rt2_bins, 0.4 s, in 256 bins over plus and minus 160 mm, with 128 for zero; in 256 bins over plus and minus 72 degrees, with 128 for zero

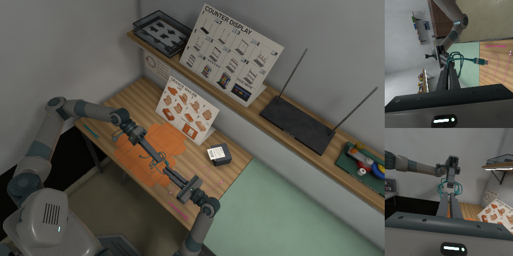R 526 -71 1225, 0 100 0, 100 0 1, 7. L 528 -13 1256, 0 -93 -38, 0 38 -93, 5. Base. Camera 137 -395 2308, 49 29 -82, 64 -76 11

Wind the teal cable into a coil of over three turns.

0 128 129 129 128 128 128 237 128 127 128 128 128 128 255 128 128 128
